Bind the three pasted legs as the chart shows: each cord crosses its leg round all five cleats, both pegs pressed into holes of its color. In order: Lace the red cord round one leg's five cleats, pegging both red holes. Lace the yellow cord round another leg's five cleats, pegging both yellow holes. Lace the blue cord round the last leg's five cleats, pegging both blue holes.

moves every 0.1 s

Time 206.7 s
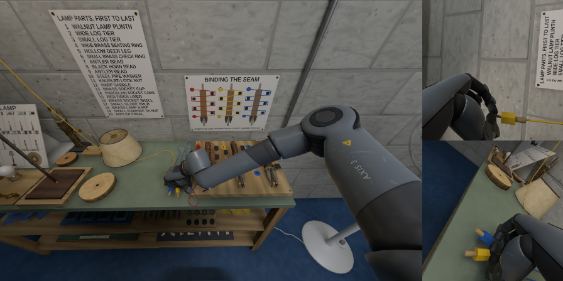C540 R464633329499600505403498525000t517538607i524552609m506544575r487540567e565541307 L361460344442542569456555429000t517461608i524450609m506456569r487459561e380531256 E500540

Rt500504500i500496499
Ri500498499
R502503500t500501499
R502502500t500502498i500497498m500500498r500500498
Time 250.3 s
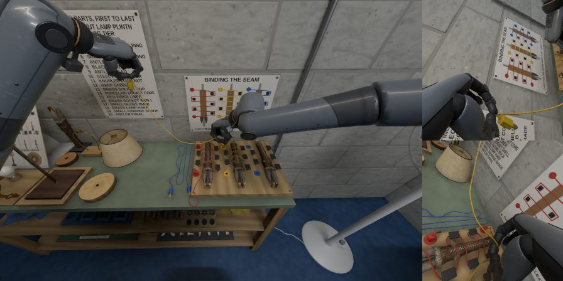C540 R510595356500600500434500575000t516540607i524549608m506545563r486543556e595514288 L437529364483585550426522436000t517460608i524450609m506455563r486457556e388555275 E500540

R500528477500499500500 L519517494495504500500
R502528478 L520517494495504499500
R506527479500499500500 L520517493495504499500
R514524482500499500500 L518516493495504500500
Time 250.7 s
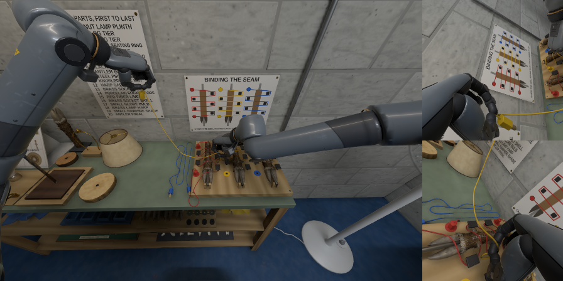C540 R512605348500600500433500574000t516540607i524549608m506545563r486543556e600520287 L445536362486588545423519439000t517460608i524450609m506455563r486457556e389557277 E500540

R522521485 L516514493496503500500
R529516490500499500500e519505484 L516513492496503499500
R534511495 L517514491496503499500
R535505499500499500500 L518516490495504500500
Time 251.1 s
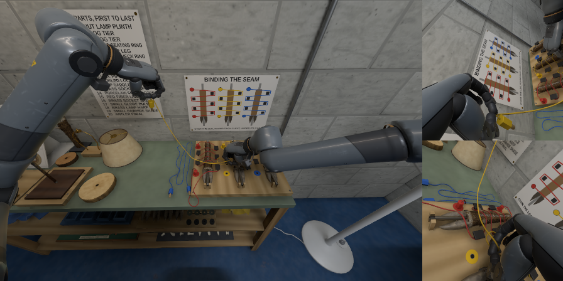C540 R525612343500600501432499573000t516540607i524549608m506545563r486543556e608523281 L453543358489591539420515442000t517460608i524450609m506455563r486457556e390559278 E500540

R536503501499498500500 L518517489495504500500
R538502504 L518516489495504500500
R541500506 L517515489495504500500
R543497507500499500500e512497479 L513511491496503500500
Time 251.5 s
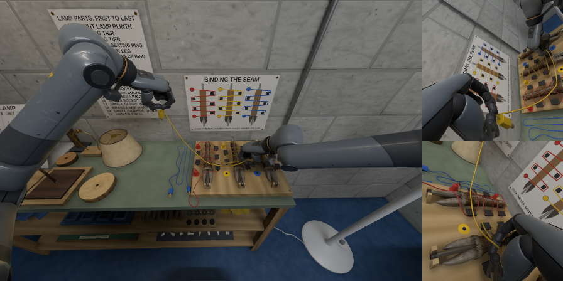C540 R542613345499600500431499572000t516540607i524549608m506545563r486543556e613521272 L461550353491594533417511446000t517460608i524450609m506455563r486457556e392561279 E500540

R542492507e513503479 L508507494497502500500
R530478507499498500500 L504503497
R515463508
R501453508500498499500 L500501499
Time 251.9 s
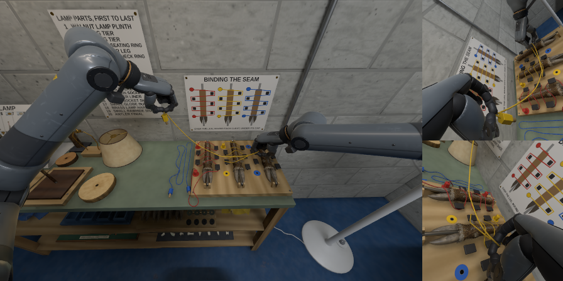C540 R553604349499600500430499571000t516540607i524549608m506545563r486543556e617520264 L463551352491595531416510447000t517460608i524450609m506455563r486457556e392562279 E500540

R493450508500498499500 L502503498499500500500
R491449509 L506506495498501500500
R491450509499499500500 L510509492497502500500
R492450509499498500500e492486503 L512510490497503500500
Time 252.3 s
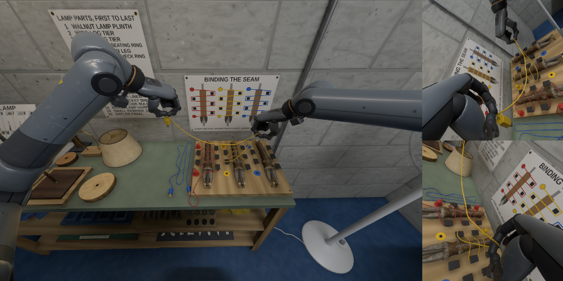C540 R550582353499600500428499570000t516540607i524549608m506545563r486543556e616516263 L465554350491595529415508448000t517460608i524450609m506455563r486457556e393563279 E500540

R492451509e491486504 L511510490497503500500
R493460507e493490504 L509507493497502500500
R496472504e495493503 L506504496
R498486502500499500500 L503502498499501500500
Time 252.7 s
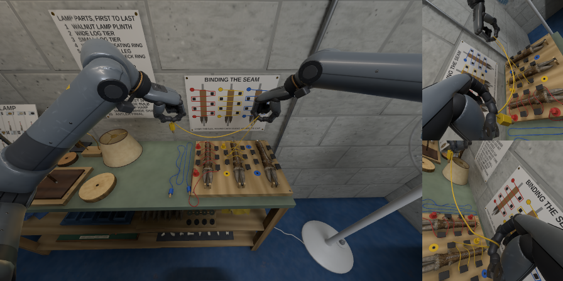C540 R547565356500600500427500568000t516540607i524549608m506545563r486543556e613512264 L469557346492596526413506450000t517460608i524450609m506455563r486457556e393564280 E500540

R500495501
hold
hold
hold
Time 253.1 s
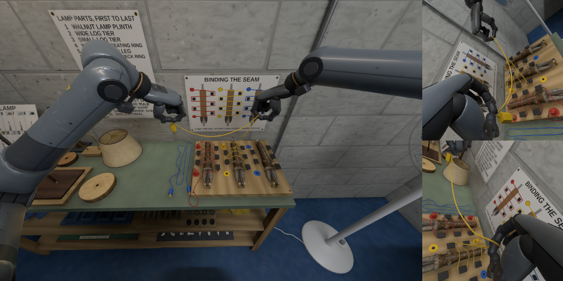C540 R547564356500600500427500568000t516540607i524549608m506545563r486543556e613511265 L469557346492596525413506451000t517460608i524450609m506455563r486457556e393564280 E500540

R499500500
hold
hold
hold
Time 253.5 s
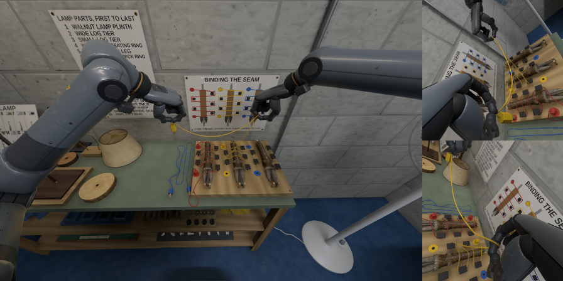C540 R547564356500600500427500568000t516540607i524549608m506545563r486543556e613511265 L469557346492596525413506451000t517460608i524450609m506455563r486457556e393564280 E500540

hold
hold
hold
hold
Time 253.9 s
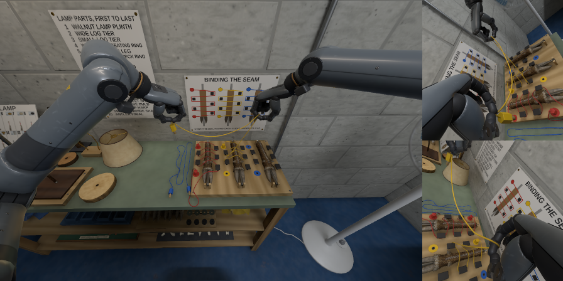C540 R547564356500600500427500568000t516540607i524549608m506545563r486543556e613511265 L469557346492596525413506451000t517460608i524450609m506455563r486457556e393564280 E500540

hold
R499500500 L498498501501499500500
R492500500500501500500 L489491508503497500500
R484500501500503500500 L480482516506496500500
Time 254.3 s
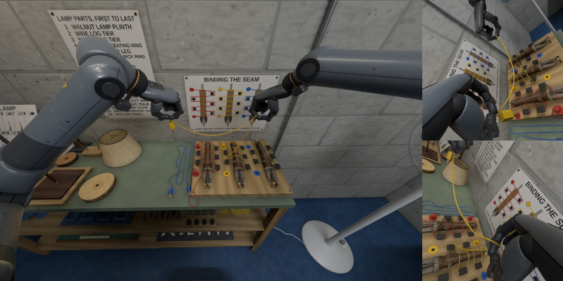C540 R545564356499600500427500569000t516540607i524549608m506545563r486543556e612511265 L466555349491596528415507448000t517460608i524450609m506455563r486457556e393564280 E500540

R473500502500504500500 L474477520507495499500
R466501502500505500500 L472475519508494500500
R463501502500505500500e482489515 L471474518508494500500
R462501501500505500500e480487514 L471474517508494500500
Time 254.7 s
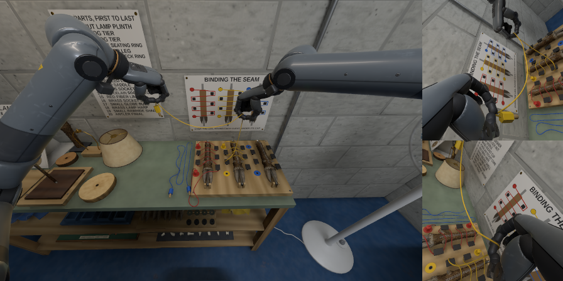C540 R530564357500600499433500574000t516540607i524549608m506545563r486543556e607507271 L454544357489592538419514443000t517460608i524450609m506455563r486457556e391560278 E500540

R462502502501504500500e479489515 L473476514508494501500
R464505502501503500500e479491516 L477479511507495501500
R466509502 L484484508505497500500
R467514502500501500500 L491491504502498500500
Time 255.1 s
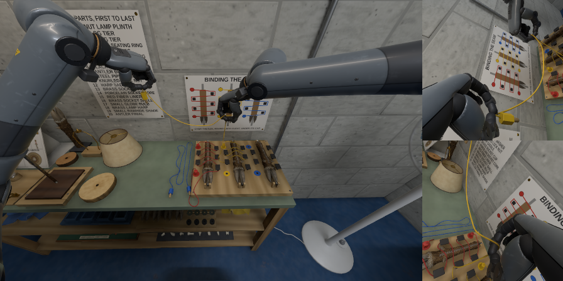C540 R515568358500600500435500576000t516540607i524549608m506545563r486543556e598504278 L445535362486588545423519439000t517460608i524450609m506455563r486457556e389557277 E500540

R470520500500501500500 L500500500
R475525498 L508507497498501500500
R484530495501500501500e490502509 L514512494497503500500
R493533491e496503505 L518515492496504500500
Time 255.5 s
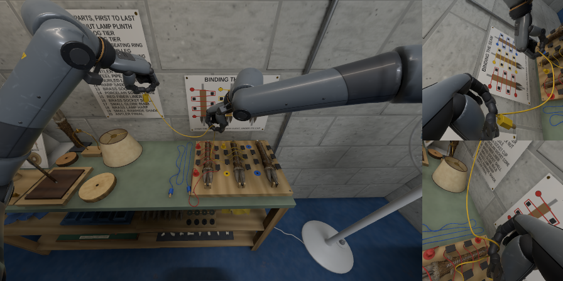C540 R506579356500600500436500577000t516540607i524549608m506545563r486543556e590504284 L449539360487590542422517440000t517460608i524450609m506455563r486457556e390558277 E500540

R501531484 L520517490495504500500
R507528479 L521518489494504500500
R514522476 L521518487494504500500
R521517475 L521518486494504499500
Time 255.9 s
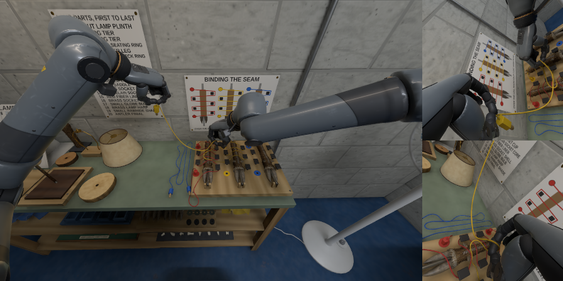C540 R509590347499600500436500577000t516540607i524549608m506545563r486543556e595507283 L458547355490593536418512444000t517460608i524450609m506455563r486457556e391560278 E500540

R527512479 L520518486494504500500
R532509485 L520518485494505500500
R535507491e522504478 L519517485494505500500
R537505496 L519517485494504500500
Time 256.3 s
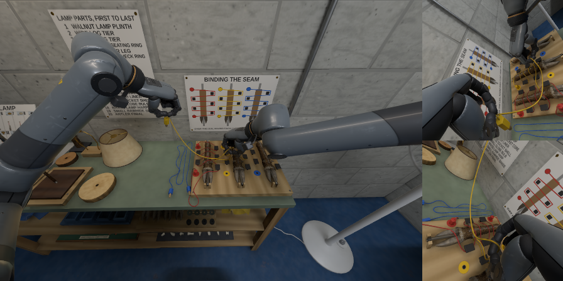C540 R523594341499600500436499577000t516540607i524549608m506545563r486543556e606510274 L466555349492596528414507449000t517460608i524450609m506455563r486457556e393563279 E500540

R537502500 L517516485495504500500
R537501504e519511480 L516514486495504500500
R536498507e516510482 L514512488495503500500
R536495509 L512510490497503500500
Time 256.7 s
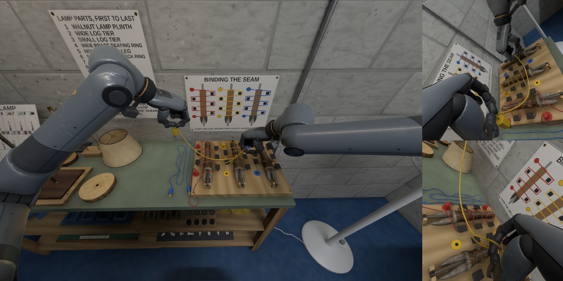C540 R539594343499600500436499577000t516540607i524549608m506545563r486543556e614514265 L473561343493597522412504453000t517460608i524450609m506455563r486457556e394565281 E500540

R534490511 L507506494498502500500
R530485512499499499500
R517472514499497499500 L496497502501499500500
R504459516500495499500 L493494506502498500500
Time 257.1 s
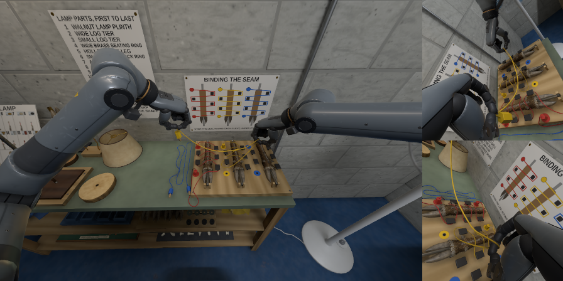C540 R550584349499600500434499575000t516540607i524549608m506545563r486543556e617514260 L473561342493597522412504453000t517460608i524450609m506455563r486457556e394566281 E500540

R495452516500494500500 L491492508502498500500
R493453514500493500500e489488509 L490492508503498500500
R494462511500495500500e489489508 L492493506
R496471508500496500500e492492507 L495495504502499500500
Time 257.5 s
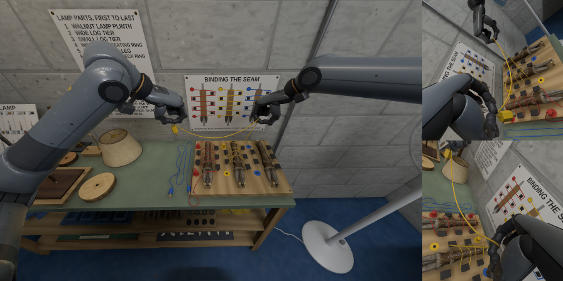C540 R548566355499600500428499569000t516540607i524549608m506545563r486543556e613510263 L470558346492597524413505451000t516460608i524450609m506455563r486457556e394564280 E500540

R499485504 L498497503
hold
hold
hold
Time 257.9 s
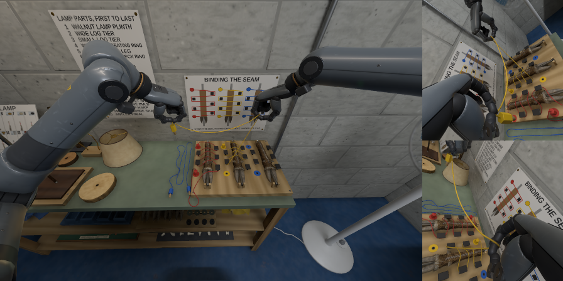C540 R547564356499600500427499568000t516540607i524549608m506545563r486543556e612509264 L470558346492596525413506451000t516460608i524450609m506455563r486457556e393564280 E500540

hold
R500500500
hold
L499500499
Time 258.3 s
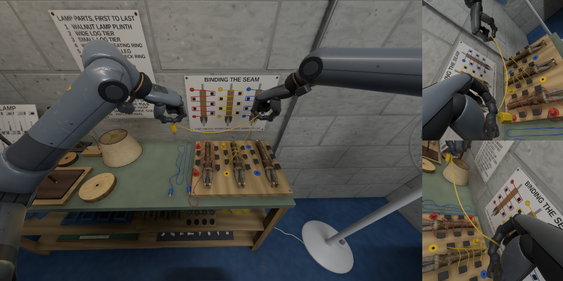C540 R547564356499600500427499568000t516540607i524549608m506545563r486543556e612509264 L470558346492596525413506451000t516460608i524450609m506455563r486457556e394564280 E500540

R499500500
hold
hold
hold
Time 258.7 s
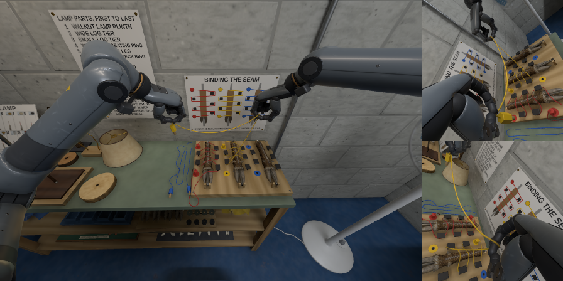C540 R547564356499600500427499568000t516540607i524549608m506545563r486543556e612509264 L469558346492596525413506451000t516460608i524450609m506455563r486457556e393564280 E500540

hold
hold
hold
hold
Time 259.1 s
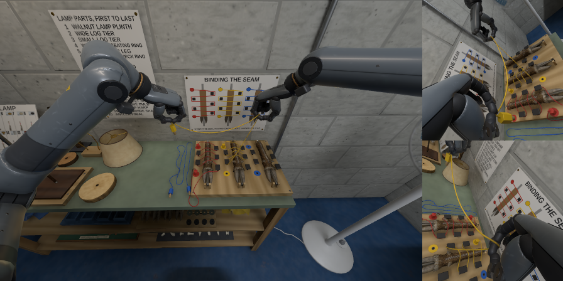C540 R547564356499600500427499568000t516540607i524549608m506545563r486543556e612509264 L469558346492596525413506451000t516460608i524450609m506455563r486457556e393564280 E500540

hold
hold
hold
R500510500 L504503497499500500500
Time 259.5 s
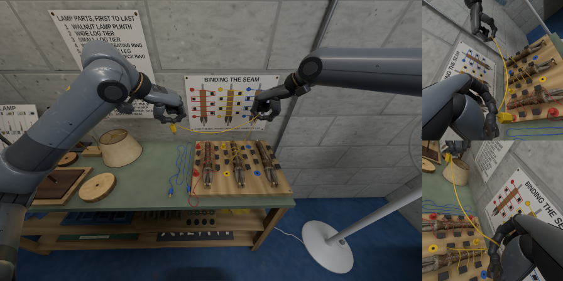C540 R547565356499600500427499568000t516540607i524549608m506545563r486543556e612509264 L470558346492596525413506451000t516460608i524450609m506455563r486457556e393564280 E500540

R500522501 L508506494498501500500
R500536501500499500500 L510508492497502500500
R500544501 L510509491497503500500
R500543499500499500500e499506507 L511510490497503500500
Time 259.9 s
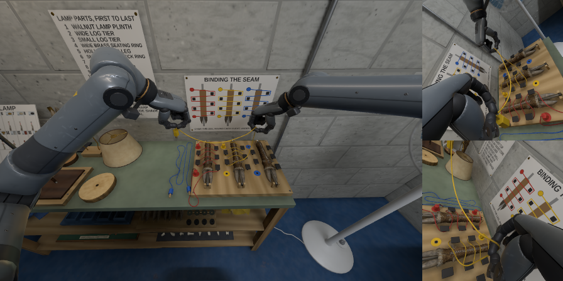C540 R547581356499600500426500567000t516540607i524549608m506545563r486543556e612512266 L474562342493597521412504453000t516460608i524450609m506455563r486457556e394566280 E500540

R501537495500499500500 L512511489496503500500
R503531489500499500500 L512511488496503500500
R505529483500499500500 L512510489496503500500
R504527479 L512510490496503500500
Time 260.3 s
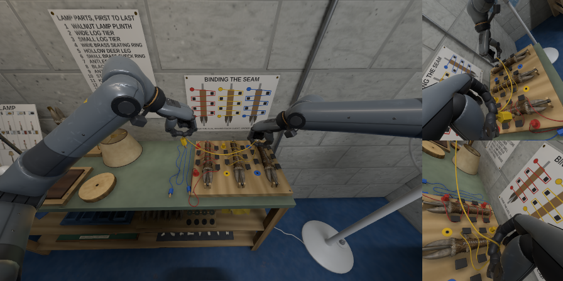C540 R548594350499600500425500566000t516540607i524549608m506545563r486543556e614515266 L479566337493599516410501457000t516460608i524450609m506455563r486457556e396567282 E500540

R503527478 L511509491497502500500
R501526479500499500500 L507506494498501500500
R498526479 L503503497499501500500
R493525480500499499500 L499500500
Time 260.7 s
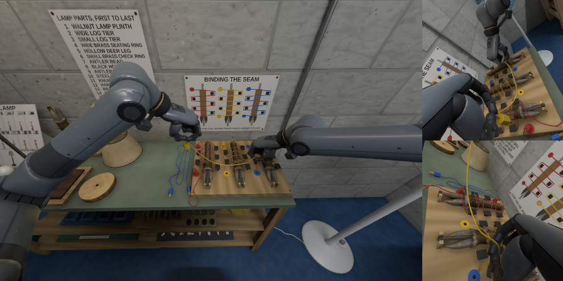C540 R548605341500600500424500565000t516540607i524549608m506545563r486543556e617518263 L482569335494599513409500459000t516460608i524450609m506455563r486457556e397568282 E500540

R486523482 L496497503501499500500
R477518487500499500500 L491492507503498500500
R471512492 L487488511504497499500
R467507497501499500500 L484486514505496499500
